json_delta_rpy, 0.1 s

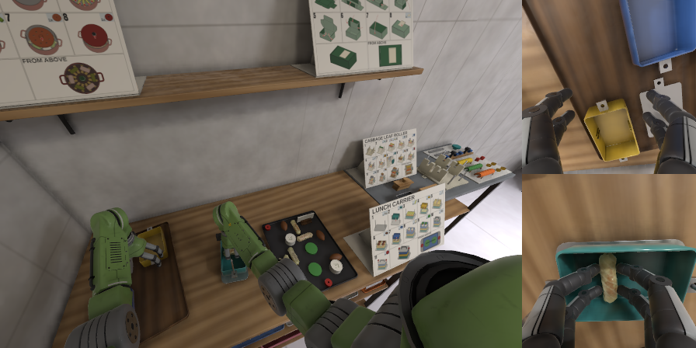R 566 -51 882, 0 0 -100, -99 15 0, 22, tips 18 -19 146, 18 19 147, -18 19 146, -18 -19 146. L 592 287 950, 0 0 -100, 16 99 0, 106, tips 18 62 147, 18 -61 147, -18 -61 147, -18 61 147. Base. Camera 116 -26 1689, 72 -25 -65, -32 -95 0

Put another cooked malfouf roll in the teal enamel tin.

{"right": {"position": {"x": -0.2, "y": -0.4, "z": 8.5}}}
